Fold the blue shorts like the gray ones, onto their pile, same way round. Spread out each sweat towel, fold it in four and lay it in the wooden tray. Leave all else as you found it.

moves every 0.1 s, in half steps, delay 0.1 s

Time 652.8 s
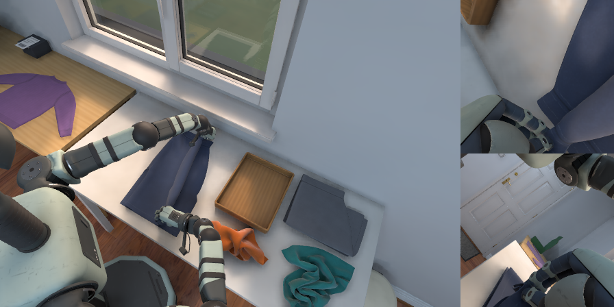C553 R449738350452583528424445535000t516541601i519550606m507546605r490542602e498689264 L482744457453573550413452489000t515461603i519450607m502457605r490461602e440661385

R507536493503502506500 L501514496506500508500
R506528494501500504500 L500510497506500506500
R503518494 L500506497504500504500
R499510496
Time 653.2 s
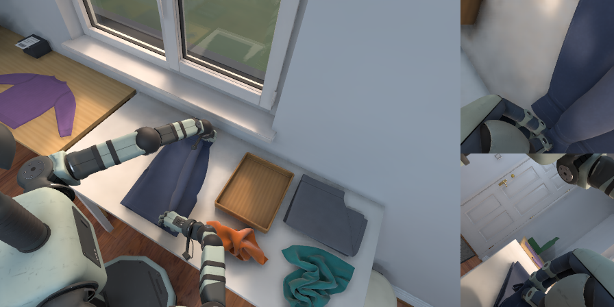C553 R451745349450581530427442535000t516541601i519550606m507546605r490542602e497693264 L483747456450568553416448487000t515461603i519450607m502457605r490461602e441666384

hold
R499500499
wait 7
R493506501 L496504501
R490512504t503530478i497473486 L496510501t505465474
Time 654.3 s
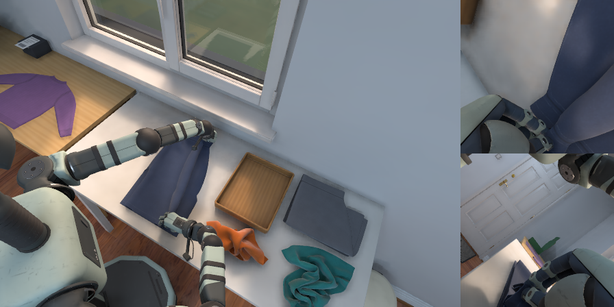C553 R451746349450581530427442535000t516541601i519550606m507546605r490542602e497693264 L483747456449568553416447486000t515461603i519450607m502457605r490461602e441667384

R492510503t501523486i497477490m497491495r500501500 L494508500t503473483i497524488m502508495r500498500
Rt498505498i498488496m497496498r500505500 Lt500490496i498514495m501502499r500495500
R497500500501500501500t497488503i499500499m497504500r500510500 Lt498508501i499502498m501495500r500492500
R497498500t497484503i499503499m499508500r500511500e496508499 Lt497514502i498497498m500490500r500490500
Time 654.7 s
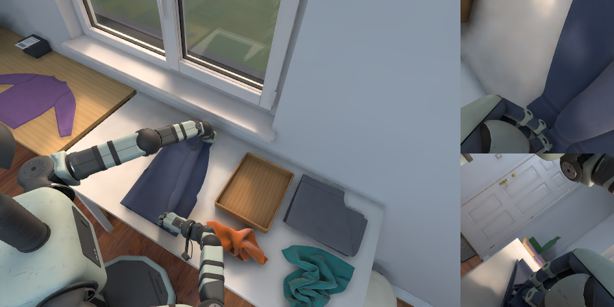C553 R450748349450581530427442535000t515540602i519550606m504546605r490543602e497694265 L483748457449568553416447486000t515461603i519450607m503456605r490460602e441668385

Rt497483502m499509500e497508500 Lt497516502i499496498m500489500r500492500
R499498499t498490501m500506500 Lt497514501i499495499m500491500r500492500
Rt500497500m500501500 Lt499504500i500498500m500497500
Ri500502500m500501500r500502500 Li500499501r500496500
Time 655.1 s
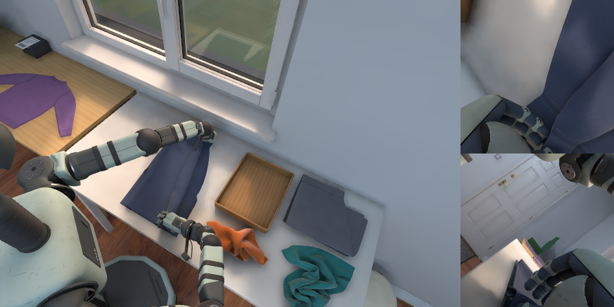C553 R449748350449581530427441535017t512524604i518553605m503554605r490554602e496695265 L483748457449568553416447486017t512476605i517447605m503446605r490449602e441668385

Rt501498500i500504500m500503501r500504500 Lt501501500i500496501m500498501r500494500
R499498499t500499500i500502500m500502500r500502500 L497496497t501501500i500497500m500498500r500497500
R499496499t500496500i500505500m500504500r500504500 L497494497t500505500i500495500m500495500r500494500
Rt500499500i500501500m500501500r500501500 L499492499t500501500i500499500m500499500r500499500
